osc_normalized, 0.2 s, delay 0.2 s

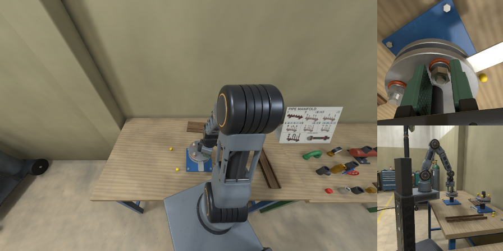R 321 -91 973, 0 0 -100, -75 66 0, 25. Base. Head -21 48. Camera 14 138 1610, 63 -24 -74, -36 -93 0

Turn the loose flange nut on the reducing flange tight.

[0.000, 0.000, 0.000, 0.012, -0.005, 0.640, 0.46, 0.000, 0.000, 0.000, 0.000, 0.000]
